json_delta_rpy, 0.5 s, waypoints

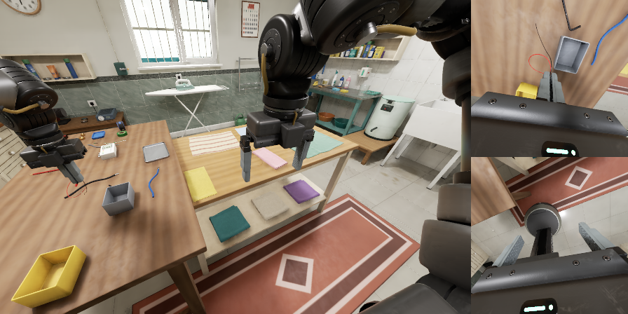R 337 -180 298, 0 0 -100, 0 -100 0, 110. L 614 337 177, 0 0 -100, 14 -99 0, 2. Base. Camera 112 -27 508, 79 -25 -57, -30 -95 -1

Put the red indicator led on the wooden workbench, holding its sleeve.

{"right": {"position": {"x": -0.2, "y": 1.1, "z": 0.8}, "rotation": {"roll": 0.0, "pitch": -0.2, "yaw": 0.1}}, "left": {"position": {"x": -15.7, "y": 35.7, "z": -13.4}, "rotation": {"roll": 0.2, "pitch": -0.3, "yaw": -0.3}, "grip": 0.03}, "base": {"forward": 0.4, "left": 0.0, "turn_left": 0.0}}
